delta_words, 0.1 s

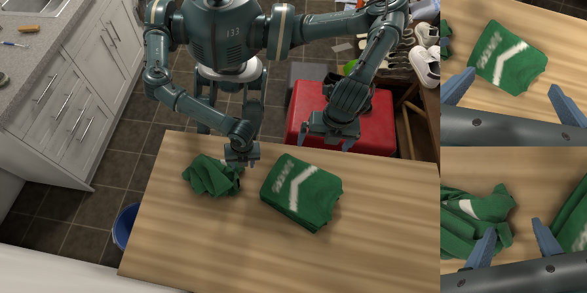R 14 822 380, 1 100 0, 100 -1 3, 54. L 236 645 353, 0 100 0, 98 0 -19, 110. Base. Camera 1738, -7 87 48, 100 8 0

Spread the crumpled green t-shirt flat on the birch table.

R right 3 down 22 away 11 cw 4 close 4 L right 0 B500500500
